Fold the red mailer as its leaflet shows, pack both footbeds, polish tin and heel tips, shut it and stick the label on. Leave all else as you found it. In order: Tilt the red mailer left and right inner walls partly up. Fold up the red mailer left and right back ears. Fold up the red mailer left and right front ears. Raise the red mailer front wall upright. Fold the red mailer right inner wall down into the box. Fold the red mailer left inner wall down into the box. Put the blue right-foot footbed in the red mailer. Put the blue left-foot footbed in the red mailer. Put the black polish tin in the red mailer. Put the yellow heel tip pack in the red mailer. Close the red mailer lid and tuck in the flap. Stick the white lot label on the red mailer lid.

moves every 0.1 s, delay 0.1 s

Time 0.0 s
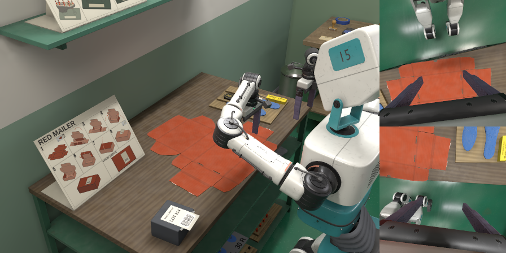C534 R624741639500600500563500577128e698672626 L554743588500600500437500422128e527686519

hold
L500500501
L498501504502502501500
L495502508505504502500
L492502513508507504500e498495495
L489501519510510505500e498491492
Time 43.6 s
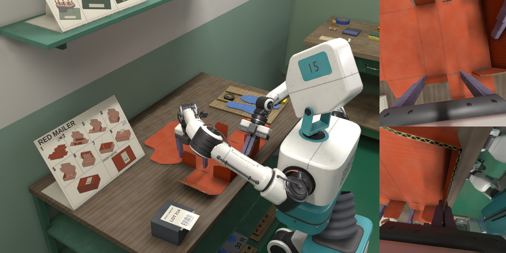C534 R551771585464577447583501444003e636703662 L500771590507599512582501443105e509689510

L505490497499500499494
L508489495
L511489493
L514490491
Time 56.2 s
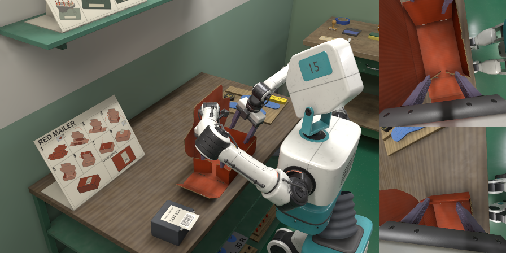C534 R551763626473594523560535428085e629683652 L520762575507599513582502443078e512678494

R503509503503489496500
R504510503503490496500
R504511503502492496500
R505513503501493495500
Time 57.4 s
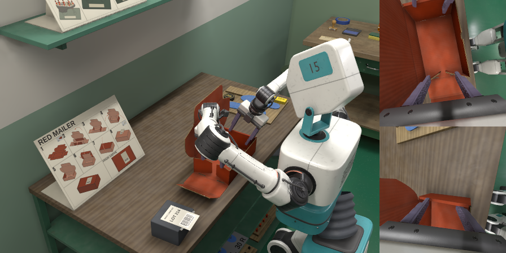C534 R551765626468592523572539443086e631685654 L520762575507599513583502444078e512678494

hold
hold
R507519503499497492500 L498514496
R506517503498498492500e494501499 L496514493
R505514503 L494513489
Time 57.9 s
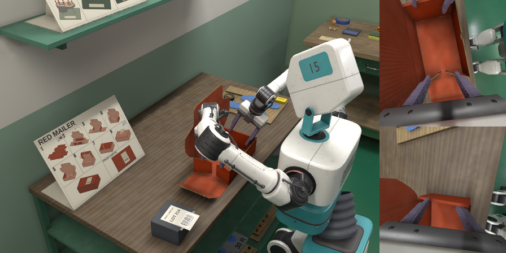C534 R551765626468592524572540443086e631685654 L520762575508599514582502443077e512679494

R504512503498499492500 L494513488
R504509503497501493500 L494514489
R502505502497502494500 L495513490e499500497
R501500502497504495500 L497509493
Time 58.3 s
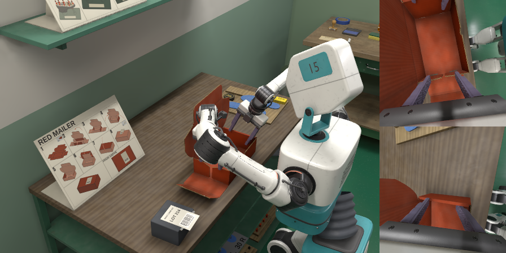C534 R551765626470592523572538442085e631684653 L518762572507599514582502443078e512679490

R500495501496505495500 L499503496
R500490500491506490500 L500494495499503500500
R501487499486506486500 L500484491500508501495
R501488499485504484500 L498480482501517502500
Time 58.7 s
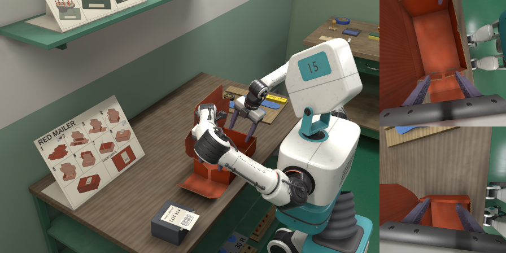C534 R551761626482597516570524433084e629683652 L517760570508599512580501440080e512678488

R502491500487500486500 L496483473502526503490
R504496503489487493500 L494489469502531504500e498509468
R506501507489476501500 L493494470502532504500e499510470
R506507507493482504500 L494500475502532504500
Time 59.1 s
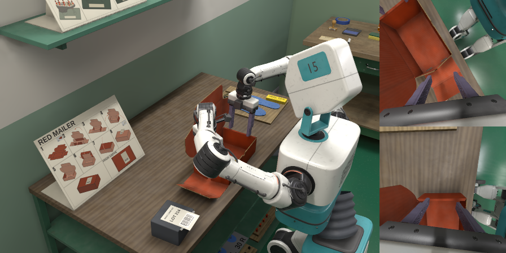C534 R553758627496600496579500439084e625687654 L515753558507599512551507414070e512681476

R502511502498493502500 L493505479502531504495
R499513499 L492509481501531504500
R500513500 L492510484501532504500
R500513501 L493511486502532504500e497514486
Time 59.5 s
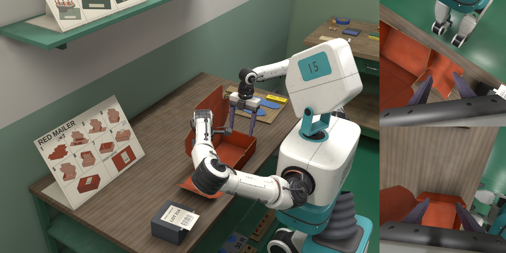C534 R554761628494599491585500448084e629692657 L512755549507599512506512401065e510687466

L492512486502531504495e499513486
L492517486502531504500e498516486
L493525487501529503500e497518488
L494535492500519502500e495518494
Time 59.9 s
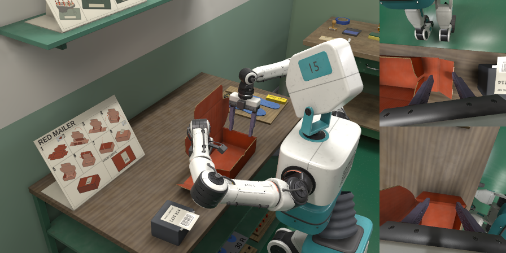C534 R554761628494599491585500448084e629692657 L509761543507599513460514410060e509694460

L497542497500508501500e495516497
L499535499
L500522500
L499510501500500500500
